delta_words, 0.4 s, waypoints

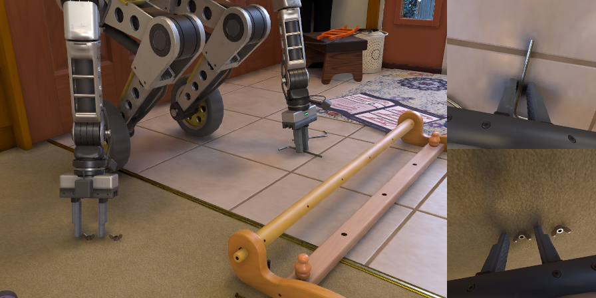R -298 519 830, -4 94 -33, 100 3 -4, 40. L 223 522 1271, 10 99 -9, -70 0 -72, 18. Camera 535, -1 38 93, 100 3 0

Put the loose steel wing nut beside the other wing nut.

R left 1 up 35 near 3 tipaway 0 open 13 L right 4 up 30 away 3 tipaway 0 open 16
